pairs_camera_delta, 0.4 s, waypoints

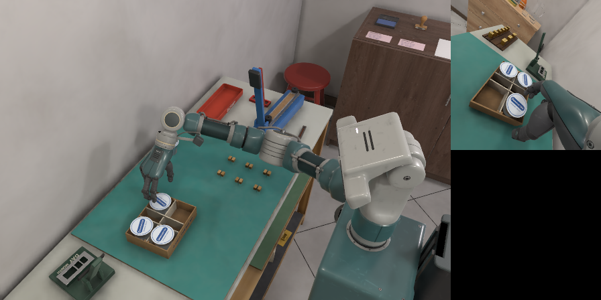R -197 117 1227, -2 74 67, -51 57 -65, 78, tips 15 0 125, 24 93 125, 6 93 125, -10 41 64, -22 40 58. Base. Camera 1838, 1 -72 -69

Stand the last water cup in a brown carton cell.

position x=-2 y=-55 z=+53 rotation rx=+0.2 ry=+18.7 rz=+17.7 grip=+2 thumb thumb_x=+0 thumb_y=-1 thumb_z=+0 index index_x=+0 index_y=+1 index_z=+0 middle middle_x=+0 middle_y=+1 middle_z=+0 ring ring_x=+0 ring_y=-1 ring_z=+2 little little_x=+1 little_y=-1 little_z=+2 | base forward=+0 left=+0 turn_left=+0.0
